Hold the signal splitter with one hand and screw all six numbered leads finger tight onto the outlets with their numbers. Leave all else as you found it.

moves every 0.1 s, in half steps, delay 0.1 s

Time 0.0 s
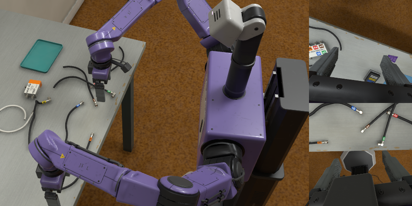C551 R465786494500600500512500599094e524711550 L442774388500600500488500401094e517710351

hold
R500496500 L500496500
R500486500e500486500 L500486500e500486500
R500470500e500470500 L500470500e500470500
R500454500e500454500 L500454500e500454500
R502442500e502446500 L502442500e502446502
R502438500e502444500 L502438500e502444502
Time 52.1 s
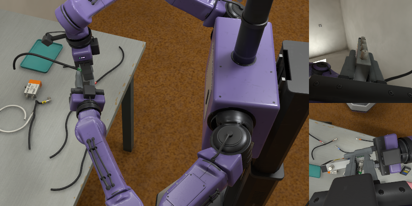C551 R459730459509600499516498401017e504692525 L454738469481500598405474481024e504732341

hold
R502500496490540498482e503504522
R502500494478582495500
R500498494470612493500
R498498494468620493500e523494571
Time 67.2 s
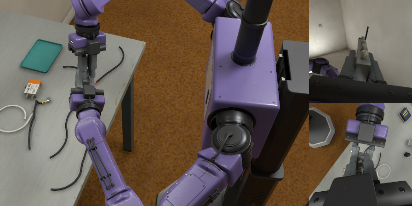C551 R459730457497594467424477440017e509691542 L453738469481500598405474481024e504732341

R504502508532378509500
R502502508532378509500
R502500506528394507500e483506439
R500498504518432505500
R500500502
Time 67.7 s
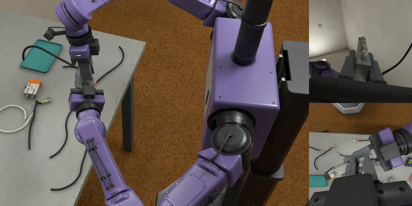C551 R459730459510599494503494400017e504693527 L453738469481500598405474481024e504732341

hold
hold
hold
hold
R502498496492538498483
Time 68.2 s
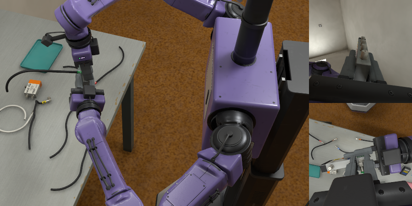C551 R459730459509600499517498401017e503693525 L454738469481500598405474481024e504732341

R504498496482574497500
R502496496474602495500e517494559
R502496496472608493500
R500496494470610493500
R498496492470610493500e529488565
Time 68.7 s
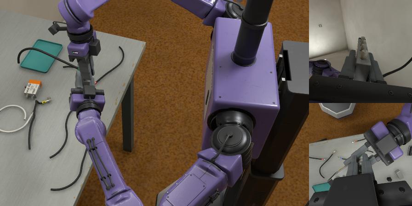C551 R459730458507598482466485407010e506692533 L454738469481500598405474482024e504732341

R498496492472610493500e533486561
R498496494470610491500e534480553
R496496496470610491500
R496496498472604493500e540466534
R498496498480572495500
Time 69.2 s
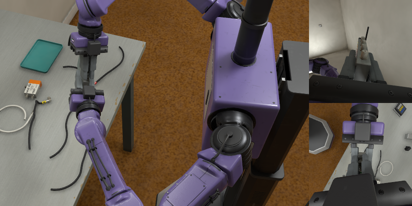C551 R458730457485591462406474476010e515687548 L453738469481500598405474482024e504732341

hold
hold
hold
R500498498500500500500
hold
